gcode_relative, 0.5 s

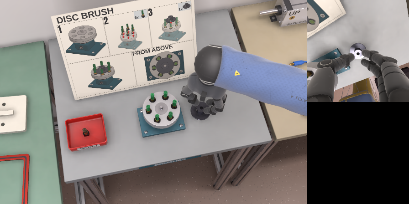R 628 -293 942, -1 0 -100, -49 -87 0, 19, tips 0 -21 177, 15 20 178, -15 20 178. Base. Camera 161 -58 2098, 40 -7 -92, -18 -98 -1

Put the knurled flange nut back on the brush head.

G91 G1 X0.0 Y-1.0 Z-15.8 A0.0 B0.0 C0.0 S18.9
